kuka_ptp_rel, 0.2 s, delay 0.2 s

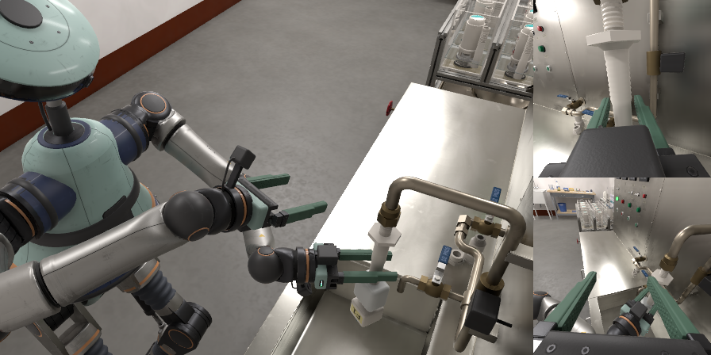R joints 117 31 -95 85 -46 34 -22, 537 49 609, 35 87 -36, 93 -38 0, 80. L joints 63 0 -57 67 -37 -82 74, 698 110 445, 88 47 -1, 47 -88 0, 38. Torso joints 301. Camera 766 -509 1150, -36 68 -65, 88 47 1

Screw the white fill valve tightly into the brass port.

R: PTP_REL {A1 -0.05, A2 0.06, A3 0.03, A4 0.02, A5 0.02, A6 0.01, A7 -0.06}
L: PTP_REL {A1 0.05, A2 12.32, A3 -0.46, A4 5.80, A5 15.57, A6 22.48, A7 -4.25}
